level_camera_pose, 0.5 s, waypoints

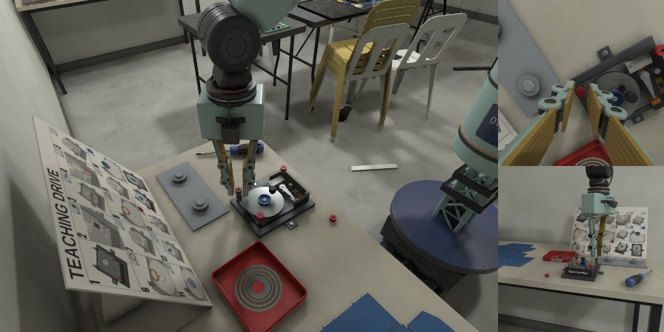R -38 506 481, 0 100 0, 100 0 -6, 23. Base. Camera 1360, -2 68 73, 100 3 0
R490626370500600500600500494023 B500500500

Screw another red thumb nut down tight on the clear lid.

R490626370500600500597500523008
